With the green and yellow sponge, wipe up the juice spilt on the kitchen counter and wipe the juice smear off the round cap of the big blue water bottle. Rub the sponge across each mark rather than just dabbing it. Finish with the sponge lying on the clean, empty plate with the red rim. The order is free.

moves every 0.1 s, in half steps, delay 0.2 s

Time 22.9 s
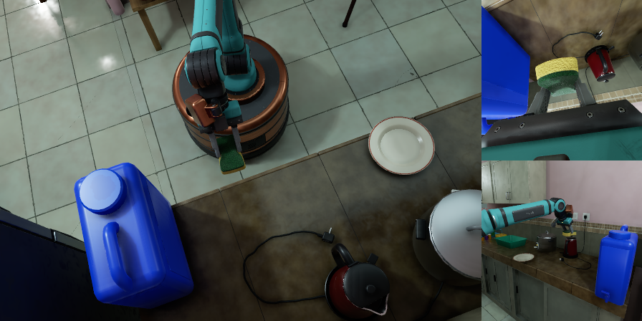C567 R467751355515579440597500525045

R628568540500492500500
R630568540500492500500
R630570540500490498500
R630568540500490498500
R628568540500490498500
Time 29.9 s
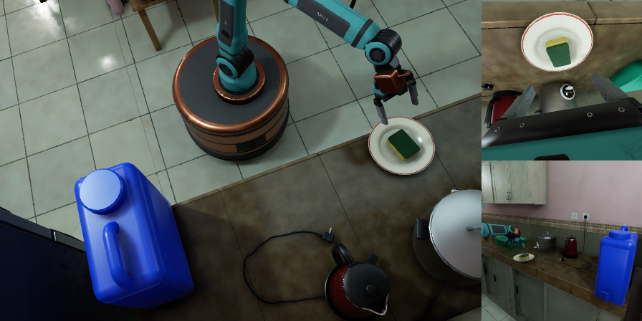C567 R595803406533579448585500553110

done
